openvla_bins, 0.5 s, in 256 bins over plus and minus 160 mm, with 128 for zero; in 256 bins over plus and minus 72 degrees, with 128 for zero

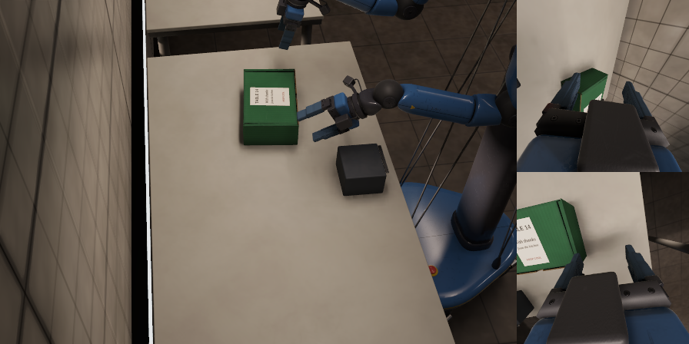R 77 -412 2018, -25 64 73, -1 -75 66, 80. L 136 -122 1771, -86 34 38, -50 -57 -65, 80. Base. Camera 2299, 0 -66 -75

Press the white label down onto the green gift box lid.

127 127 128 128 128 128 216 128 128 128 128 128 128 217 128 128 128
